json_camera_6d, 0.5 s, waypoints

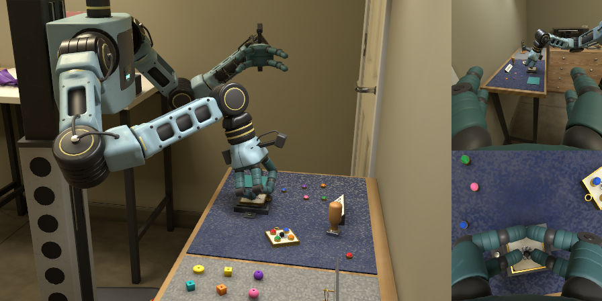R 81 101 1052, 34 92 18, -38 31 -87, 0, tips 19 -7 108, 19 6 108, -19 13 110, -19 -13 110. L 101 -249 1429, -2 40 -92, -100 3 3, 112, tips 19 66 131, 19 -66 131, -19 -66 131, -19 66 131. Camera 467, 0 -94 -33
{"right": {"position": [0.081, 0.101, 1.052], "rotation": [0.861, -0.232, -0.453, -0.377, 0.308, -0.874], "gripper": 0.000, "thumb": [0.019, -0.007, 0.108], "index": [0.019, 0.006, 0.108], "middle": [-0.019, 0.013, 0.110], "ring": [-0.019, -0.013, 0.110]}, "left": {"position": [0.101, -0.249, 1.429], "rotation": [-0.043, -0.917, -0.397, -0.999, 0.032, 0.034], "gripper": 0.112, "thumb": [0.019, 0.066, 0.131], "index": [0.019, -0.066, 0.131], "middle": [-0.019, -0.066, 0.131], "ring": [-0.019, 0.066, 0.131]}}

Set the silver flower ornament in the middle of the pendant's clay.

{"right": {"position": [0.081, 0.104, 1.053], "rotation": [0.861, -0.232, -0.453, -0.377, 0.308, -0.874], "gripper": 0.000, "thumb": [0.019, -0.006, 0.108], "index": [0.019, 0.003, 0.105], "middle": [-0.019, 0.006, 0.105], "ring": [-0.019, -0.006, 0.105]}, "left": {"position": [0.102, -0.249, 1.429], "rotation": [-0.044, -0.917, -0.396, -0.999, 0.033, 0.035], "gripper": 0.112, "thumb": [0.019, 0.066, 0.131], "index": [0.019, -0.066, 0.131], "middle": [-0.019, -0.066, 0.131], "ring": [-0.019, 0.066, 0.131]}}
